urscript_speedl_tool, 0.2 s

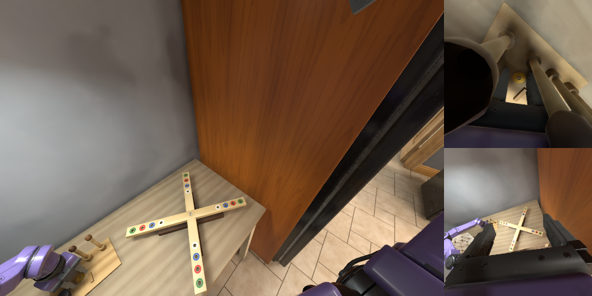R 171 -42 278, -61 61 50, 72 15 68, 94. L -553 740 128, 0 100 0, 24 0 97, 36. Base. Camera 1565, 0 63 78, 100 0 0

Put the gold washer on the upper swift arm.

speedl(in_tool([0.000, 0.000, 0.000, 0.00, 0.00, 0.00]), a=5) # right
rq_move(0) # right
speedl(in_tool([-0.001, 0.000, 0.009, 0.00, 0.00, 0.00]), a=5) # left
rq_move(159) # left
set_base([0.000, 0.000, 0.00])
